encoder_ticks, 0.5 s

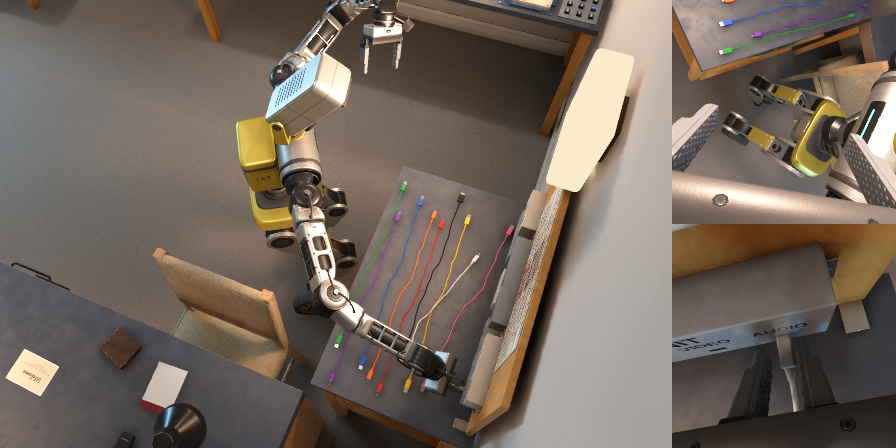R joints 77 88 -101 55 109 -34 -7, 392 -758 88, 51 -31 -80, -52 -85 0, 23. L joints 105 43 -55 94 136 -107 14, 337 130 464, -20 -53 -82, -84 -34 43, 110. Torso joints 386. Base. Camera 132 -1011 1823, 0 43 -90, 98 -16 -8
2925,3053,893,2674,3289,1666,1964,23,3248,2536,1425,3114,3595,831,2210,110,386,0,0,2048

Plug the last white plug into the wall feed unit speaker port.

2956,3165,939,2823,3218,1616,1995,24,3248,2536,1425,3115,3595,831,2210,110,386,0,0,2048
